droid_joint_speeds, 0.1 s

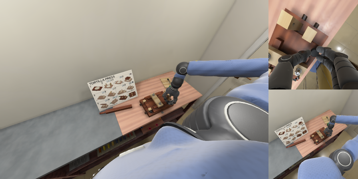R joints 92 95 -115 130 -73 -15 -81, 378 -568 982, -1 0 -100, -92 -40 1, 15, tips 0 -18 176, 15 19 178, -15 21 178. Torso joints 890. Base. Head -30 49. Camera 121 -50 1703, 57 -32 -75, -50 -87 0

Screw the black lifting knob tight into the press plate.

[-0.07, 0.05, 0.08, -0.05, 0.05, 0.09, 1.66, 1.00, 0.000, 0.000, 0.000, 0.000, 0.000, 0.000, 0.000, 0.000, 0.000, 0.004, 0.000, 0.000, 0.00, 0.00, 0.00]
